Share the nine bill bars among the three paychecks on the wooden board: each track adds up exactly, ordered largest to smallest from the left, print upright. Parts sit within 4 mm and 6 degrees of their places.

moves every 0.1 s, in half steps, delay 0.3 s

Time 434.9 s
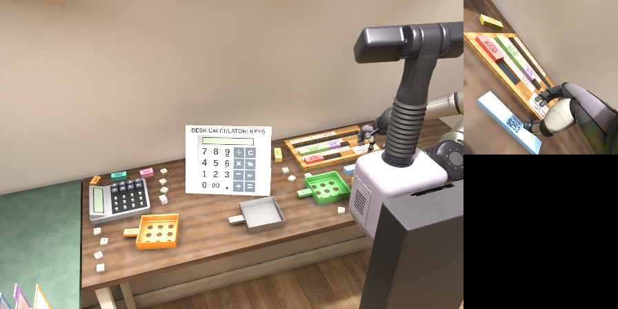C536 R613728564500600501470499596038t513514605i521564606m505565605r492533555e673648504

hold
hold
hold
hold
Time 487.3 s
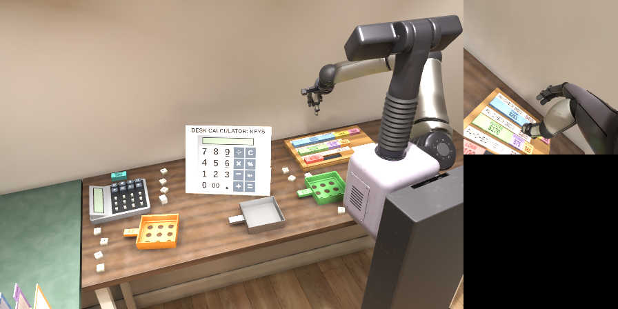C536 R564696586501600500487500599049t513508605i520570605m505570606r492534555e628626525

R374430427498514502500e402488470
R392440436498512500500e412494471
R415454449
R438466462500506500500
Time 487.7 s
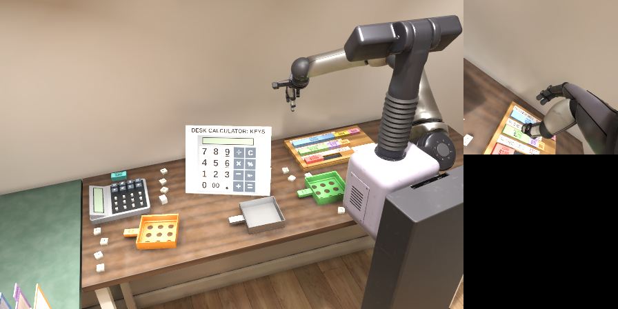C536 R539683573500600500498500600049t513508605i520570605m505570606r492534555e607619519

R463480478
hold
hold
hold
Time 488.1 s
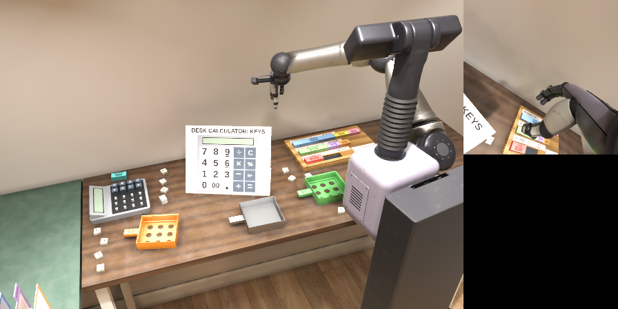C536 R528677566500600500502500600049t513508605i520570605m505570606r492534555e597619516

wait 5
B501502500
B504507502
B507515504
B511524507
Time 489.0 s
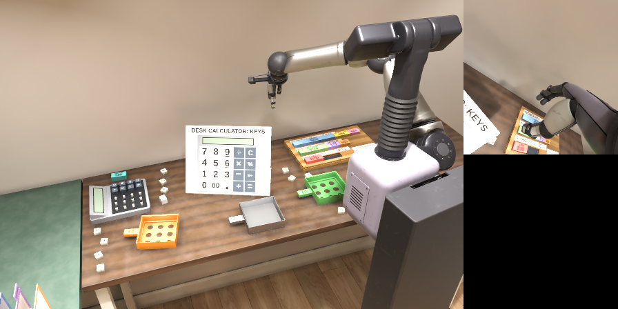C536 R527676566500600500502500600049t513508605i520570605m505570606r492534555e597619515

B515532509
B519539511
B521545513
B524550514
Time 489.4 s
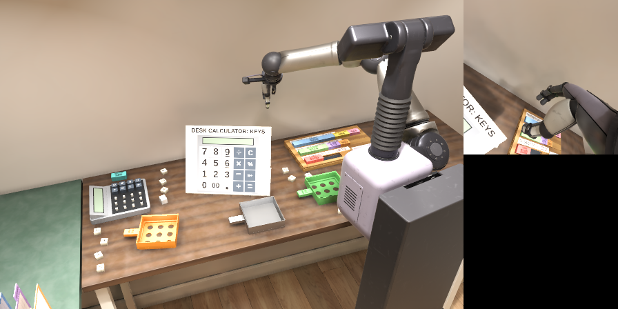C536 R517676565500600500500500600049t513508605i520570605m505570606r492534555e584619515

B526555516
B528559517
B529562518
B529564518
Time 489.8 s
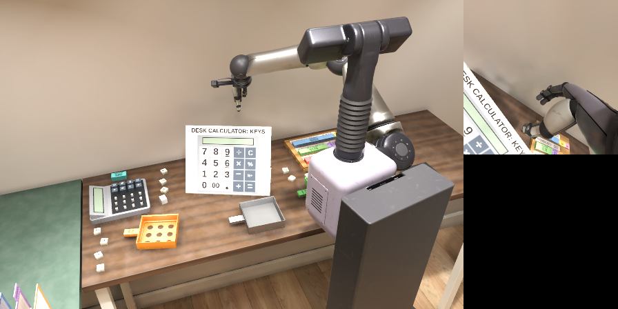C536 R494676563500600500497500600049t513508605i520570605m505570606r492534555e566619515

B530565518
B530564518
R500498498 B529562518
B527560517
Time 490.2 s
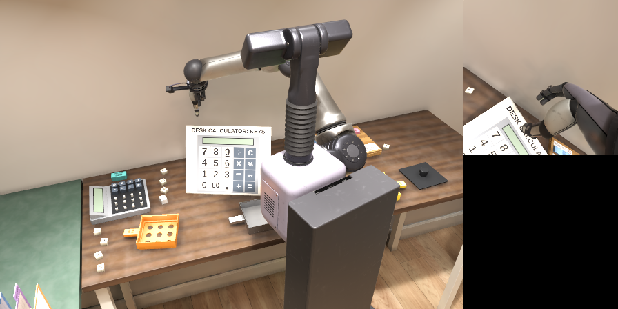C536 R454676557500600500491500600049t513508605i520570605m505570606r492534555e524619513

B526556516
B524551514
B522546513
B519540511
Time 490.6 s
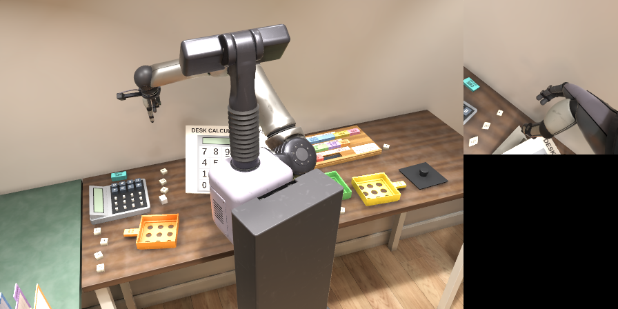C536 R422676550500600500487500599049t513508605i520570605m505570606r492534555e499619510

B515532509
B512524507
B508517505
R506498500 B504509503
